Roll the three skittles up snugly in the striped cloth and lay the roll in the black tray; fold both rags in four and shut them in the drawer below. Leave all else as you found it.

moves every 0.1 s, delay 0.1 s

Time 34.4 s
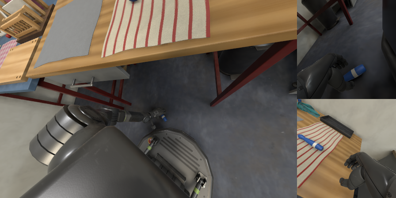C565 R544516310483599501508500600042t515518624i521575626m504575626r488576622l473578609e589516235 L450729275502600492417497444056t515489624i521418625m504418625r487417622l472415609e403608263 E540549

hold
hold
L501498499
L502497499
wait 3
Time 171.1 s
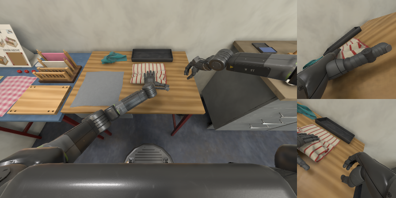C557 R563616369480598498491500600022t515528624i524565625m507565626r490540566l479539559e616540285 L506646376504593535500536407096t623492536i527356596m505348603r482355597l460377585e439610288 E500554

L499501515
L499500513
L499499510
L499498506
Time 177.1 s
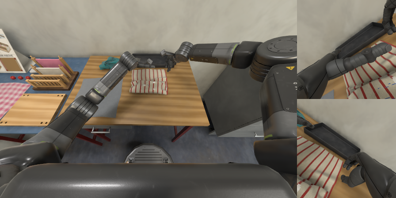C557 R532619390489599502498498600022t515528624i524565625m507565626r490540566l479539559e585543307 L480621386506599511500511401096t623492536i527356597m505348603r483356599l460377585e426596298 E500554

R484503509 L484498519496500499500
R489501506501501499500 L489497513497500499500
L495498506
hold
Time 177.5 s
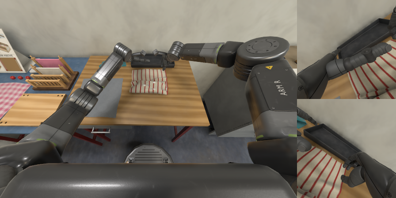C557 R525621395492600503500497600022t515528624i524565625m507565626r490540566l479539559e577545310 L473621394508600503500503400096t623492536i527356597m505348603r483356599l460377585e428589302 E500554

L500499499
hold
hold
Lt499502504i500502502m500501501r500498498
Lt490512530i498510510m500507506r500500499l500501501
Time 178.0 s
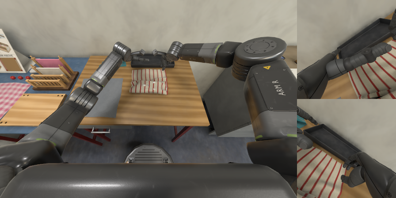C557 R525621395492600503500497600022t515528624i524565625m507565626r490540566l479539559e576546311 L473621395508600503500503400096t623492536i526356597m505348603r483356599l460377585e428589303 E500554

Lt469521557i497520518m500519514r501507507l502503504
Lt441521568i496527521m499530517r503522518l505505507
Lt415509556i496527517m499534515r504525518l508511512
Lt428499531i498517509r504528515l509513512
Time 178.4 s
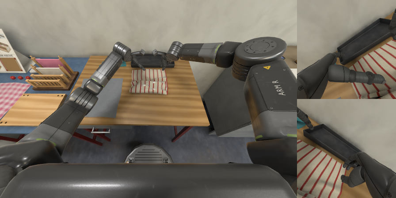C557 R525621395492600503500497600022t515528624i524565625m507565626r490540566l479539559e576546311 L473621395508600503500503400096t579516603i523380617m504373620r485369611l464381590e428589303 E500554

Li499510504m500515503
Lr501511504
Lt490498500r500504501l502504503
Rt500499501i500502501
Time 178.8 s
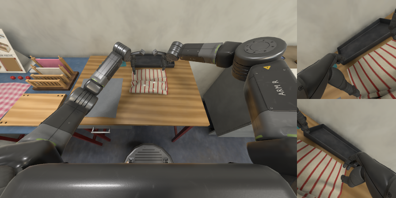C557 R525621395492600503500497600022t515528624i524565625m507565626r490540566l479539559e576546311 L473621395508600503500503400096t521512623i521394624m504393625r488392622l471392600e428589303 E500554

Rt500491502i500511502m500507501r499500503l500500501
Rt500478502i499526502m499517502r499502527l501498514
Rt500467499i498530500m498532501r497526551l499509538
Rt501472498i497527497m498527501r497556550l493541547
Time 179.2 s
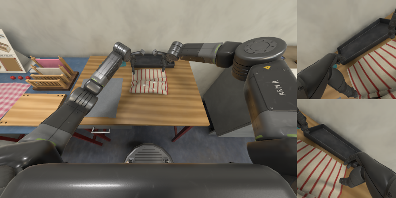C557 R525621395492600503500497600053t515513627i524584628m506577627r490539583l480537568e576546311 L473621395508600503500503400096t515512623i521394624m504394625r487393622l472395602e428589303 E500554

Rt500482497m498523498r498556528l491562528
Rt500491498i499507498r501536505l495550506
Rr501515498l499524495
Rm500502499r500510498l501509496
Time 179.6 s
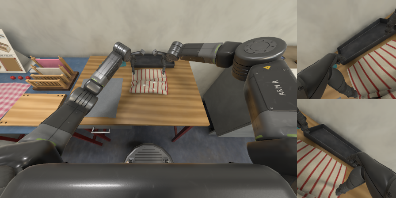C557 R525621395492600503500497600096t515489623i521605625m504605626r488598623l472597606e576546311 L473621395508600503500503400096t515512623i521394624m504394625r487393622l472395602e428589303 E500554

Rl500506497
hold
hold
hold
hold
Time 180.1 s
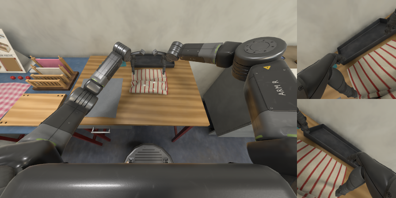C557 R525621395492600503500497600096t515488623i521605624m504606625r487606622l472604602e576546311 L473621395508600503500503400096t515512623i521394624m504394625r487393622l472395602e428589303 E500554

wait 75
R500500500t500506502i500499501m500498500r500498500l500499501 L500500500t500494502i500505502m500503501r500502500l500501501
R500502502t500512501i500493501m500493500r500493500l501495503 L500502501t500486502i500513502m500508501r500507500l501505503
R499503503t500515501i500488501m500488500r500488500l501492504 L500503502t500483501i500516501m500512500r500512500l501509505
R500503504t500511500i500487500m500488500r500488500l500492504 L500503501t500487500m500511500r500512500l501509505
R500503503t500510500i500489500m500488500r500488500l500492504 L500503501t500490500i500509500m500511500r500512500l500509504
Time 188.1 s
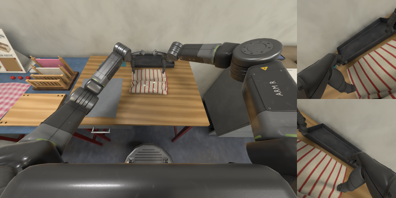C557 R525622396492600503500497600079t515502625i521595626m504597625r487597622l472598606e575547311 L473622396508600503500503400075t515497624i521409626m504404625r488403622l472402606e429589303 E500554

R500503503t500512500i500489500m500488500r500488500l500491503 L500503501t500488500i500511500m500512500r500512500l500511503
R500503502t500512500i500488500m500488500r500488500l500490502 L500504502t500493500i500512500m500512500r500512500l500512501
R500503503t500499500i500494500r500493500l500491501 L500503502t500495500i500504500m500511500r500511500l500511500
R501503503t500503500m500499500r500495500l500493500 L500503501t500497500i500503500m500505500r500505500l500504500
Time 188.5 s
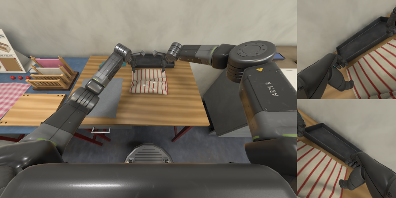C557 R525623398492600503500497600052t515514625i521580625m504582625r488582622l472585609e574548311 L473624397508600503500503400051t515486624i521422626m504418626r488418622l473417609e430589303 E500554

R500503503t500500499i500498500m500498500r500498500l500499500 L500503501m500504500r500503500l500502500
R500503503t500503500i500497500m500496500r500497500l500497500 L500503501t500499500i500503500m500501500
R499504502t500499500i500499500m500499500 L500503501t501494499i500505499m500503499
R500504502t500506500i500496500m500498500 L500503501t500499500i500501500m500501500
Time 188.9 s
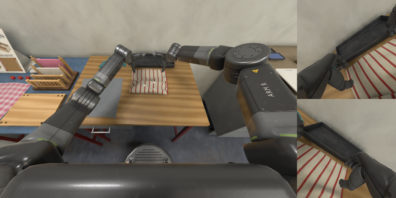C557 R525625399492600503500497600049t515514624i521578626m504578625r488578622l472580610e572550312 L473625398508600503500503400045t515483624i521424626m504423626r488423622l473421609e430589303 E500554

R500503502t500502500i500499500m500498500 L500503502i500499500
R500502502t500503500i500498500m500498500 L500503501
R500503502i500501500 L500503501
R500505501 L499505501
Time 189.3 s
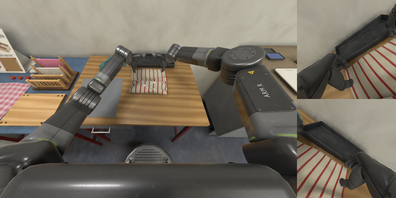C557 R525627401492600503500497600044t515517625i521576626m504577625r488577622l472579610e570552312 L473627399508600503500503400043t515482624i521424625m504424626r488423622l473421609e431589303 E500554

R500508502 L499507502
R500509502 L500509502
R500510501 L500510501
R500510500 L500510500
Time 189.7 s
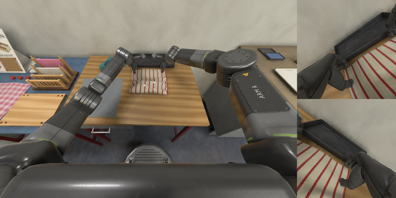C557 R525630402492600503500497600044t515518625i521577626m504577625r488577622l472579610e568555312 L473630400508600503500503400043t515482624i521424625m504424626r488423622l473421609e432589303 E500554

R500510499 L500509500
R500509499 L500509499
R500508499 L500508499
R500506499 L500506499
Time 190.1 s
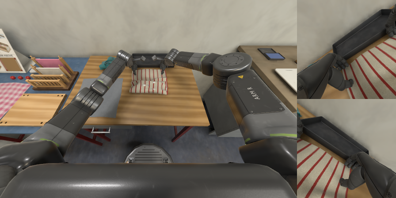C557 R525634402492600503500497600044t515518625i521577626m504577625r488577622l472579610e567558312 L473634400508600503500503400043t515482624i521424625m504424626r488423622l473421609e434590303 E500554

R500503499 L500503499
R500502498
hold
hold
R500502498t500503500i500497500m500497500r500497500l500498500 L500502498t500498500i500503500m500503500r500503500l500503500
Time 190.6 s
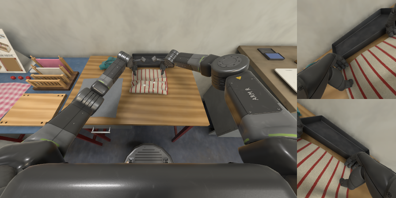C557 R525635402492600503500497600044t515518624i521577626m504577625r488577622l472579610e566559313 L473635401508600503500503400043t515482624i521424625m504424626r488423622l473421609e434590303 E500554

R500502496t500505500i500495500m500495500r500495500l500496500 L500502497t500495500i500505500m500505500r500505500l500505500
R500502495i500495500m500495500r500495500 L499502496i500505500m500505500r500505500l500505500
R500502495t500504500i500494500m500495500r500495500l500496500 L499502495i500505500m500506500r500505500l500505500
R500502496t500504500i500494500m500495500r500495500l500496500 L499502495t501496500i500505500m500506500r500505500l500505500
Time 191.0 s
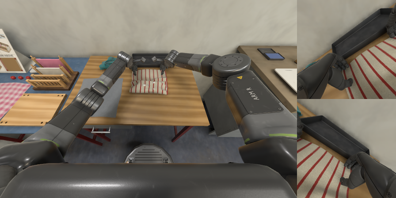C557 R525635402492600503500497600035t515521624i521572626m504572625r488572622l472575609e567559313 L473635400508600503500503400035t514479624i521429625m504429626r488428622l473426609e434591303 E500554

R500502496t500504500i500494500m500495500r500495500l500496500 L499502496t501496500i500505500m500506500r500505500l500505500
R501502496t500504500i500494500m500495500r500495500l500495500 L499502496t501496500i500505500m500506500r500505500l500505500
R501502496t500504500i500494500m500495500r500495500l500495500 L500502496t500496500i500505500m500505500r500505500l500505500
R501502496t501504500i500494500m500495500r500495500l501494500 L500502495t500496500i500505500m500505500r500505500l500505500e495501499
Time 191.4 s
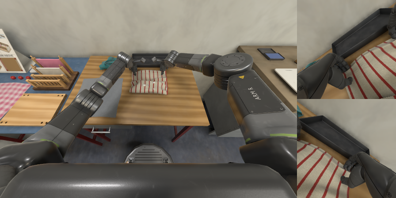C557 R525635401492600503500497600025t515525624i521564626m504566625r488566622l472570610e568558313 L473635399508600503500503400024t515475624i521435625m504436625r488434622l472432609e433592302 E500554

R501502495t500505500i500494500m500495500r500495500l501494500 L500502495t500496500i500505500m500505500r500505500l500505500
R501502495t500505500i500494500m500495500r500495500l500494500 L499501496t501496500i500505500m500505500r500505500l500505500
R500502495t500505500i500494500m500495500r500495500l500494500 L499501496t501496500i500506500m500505500r500505500l500505500
R500502496t500505500i500494500m500496500r500494500l500494500e499496500 L499501496t500496500i500506500m500505500r500506500l500505500
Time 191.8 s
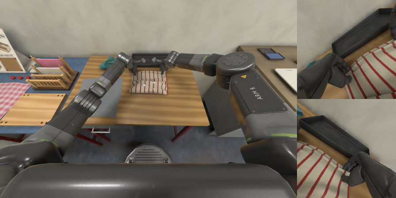C557 R525635399492600503500497600013t515530624i521557626m504559625r488560622l472562610e569557312 L473635397508600503500503400013t515470624i521441626m504443625r488440622l472439609e431592302 E500554

R500502496t500505500i500493499m500496500r500494500l500494500e499496500 L499501495t500496500i500506500m500505500r500506500l500505500
Rt500505500i500493499m500496501r500494500l500494500e499499500 Lt500495500i500506499m500505500r500506500l500505500
R501502497t500506500m500496501r500494500l500494500 Lt500495500i500506499m500505500r500506500l500505500
Rt500506500i500496499m500495500r500494500l500494500 Lt500495500i500505499m500505500r500506500l501505500
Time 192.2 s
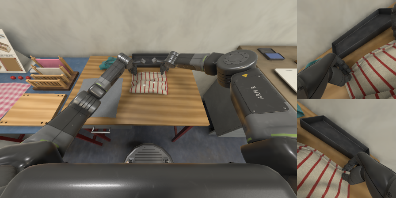C557 R525635399492600503500497600002t515534625i521550625m504554625r488552622l472555610e569555313 L473635396508600503500503400002t515465624i521449625m504449625r488448622l472445609e430593301 E500554

Rt500507499m500495500 Lt500494500m500504500l501505500
R501502498t500503499i500498499m500495500 L500502499t500493500
Rt501508498i499496499m500500499 Lt500494498m500501499
Rt501514496i499493497m500499498 Lt501488496i499506498m500504498
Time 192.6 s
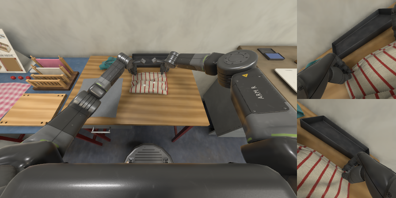C557 R525635399492600504500496600000t515535625i522549625m504549626r488547622l472550610e570555313 L473635397508600504500504400000t515464626i521451625m504451626r488453622l473451609e430593301 E500554

Rt502519494i498490496m500498498 Lt501483494i499509497m501506498
Rt502519494 Lt502481493i499509496
Lm501506497
hold
Lt501482494
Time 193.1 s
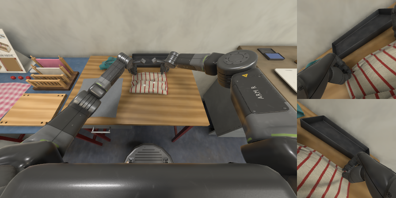C557 R525635398492600503500497600000t514538625i520551626m504550625r488547622l472549610e570556313 L473635397508600504500504400000t515462625i522452625m504452626r488453622l473451609e430593301 E500554

hold
R501500498 L499500498
R501496498 L499497497
R501491497 L499491496
R501483495 L500485494
R501479492 L500480492
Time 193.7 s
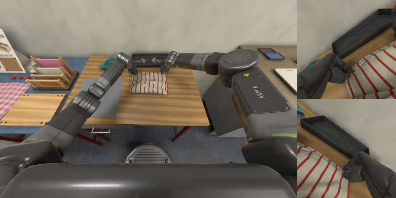C557 R525634398492600503500497600000t514538625i520551626m504550625r488547622l472549610e570554312 L473634396508600503500503400000t515459624i522453624m504451626r488453622l473451609e430593301 E500554

R500479490 L500480491
R500484491 L500484491
R500489493 L500489493
R500493495 L500494495
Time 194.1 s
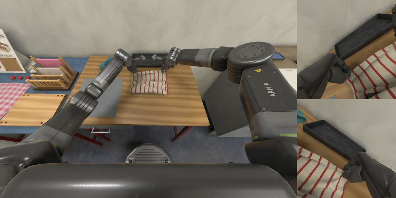C557 R525627395492600503500497600000t514538625i520551626m504550625r488547622l472549610e574549311 L473627393508600503500503400000t515459624i522452625m504451626r488453622l473451609e427592301 E500554

hold
hold
R500499499
hold
hold
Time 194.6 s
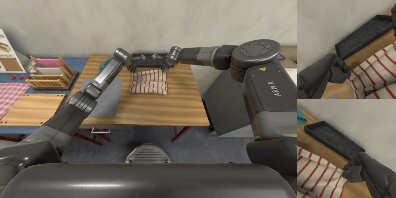C557 R525626394492600503500497600000t514538625i520551626m504550625r488547622l472549610e575547311 L473626392508600503500503400000t515459624i522452625m504451626r488453622l473451609e426593300 E500554

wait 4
R500496496 L501495496
R500492492 L501491493
R500486487 L500486488
R501483483 L500484484
